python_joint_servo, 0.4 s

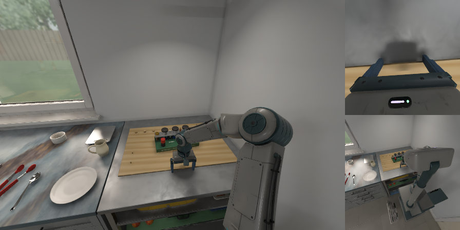R joints -137 -37 -123 116 -41 50 37, 500 7 915, -1 0 -100, 0 100 0, 110. Torso joints 501. Base. Camera 12 137 1540, 87 -13 -48, -14 -99 0
arm.servo_j([-2.391, -0.646, -2.155, 2.022, -0.707, 0.879, 0.638])
arm.gripper.move(0.110)
torso.move(0.501)
base.move(0.000, 0.000, 0.000)

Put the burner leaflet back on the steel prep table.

arm.servo_j([-2.433, -0.802, -2.141, 1.787, -0.790, 1.007, 0.605])
